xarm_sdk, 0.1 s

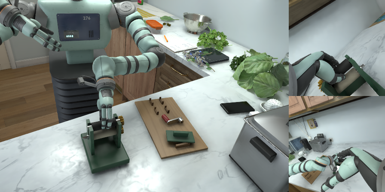R 427 -113 337, -17 80 -57, 98 16 -7, 81, tips 13 -10 103, 18 89 104, 3 90 105. L 625 2 125, 40 -14 -90, -92 -4 -40, 22, tips 14 -22 105, 18 -56 105, 3 -55 105. Base. Camera 1148 -101 621, -75 33 -58, 34 94 10
right.set_servo_cartesian([426.9, -113.3, 336.6, -173.2, -54.6, 93.6])
right.set_gripper_position(850)
right.move_thumb(12.6, -10.3, 103.3)
right.move_index(17.8, 89.0, 104.3)
right.move_middle(3.4, 89.6, 105.3)
left.set_servo_cartesian([624.6, 1.7, 124.5, -156.1, -8.6, -91.1])
left.set_gripper_position(227)
left.move_thumb(13.8, -21.5, 104.6)
left.move_index(17.6, -55.8, 105.3)
left.move_middle(3.2, -55.5, 105.1)
base.move(0.0, 0.0, 0.0)

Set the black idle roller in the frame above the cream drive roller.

right.set_servo_cartesian([426.9, -113.3, 336.7, -173.3, -54.6, 93.7])
left.set_servo_cartesian([624.1, 1.6, 117.5, -156.2, -8.5, -91.1])
left.set_gripper_position(74)
left.move_thumb(14.9, -39.5, 98.7)
left.move_index(17.0, -43.1, 101.5)
left.move_middle(2.9, -50.5, 103.1)
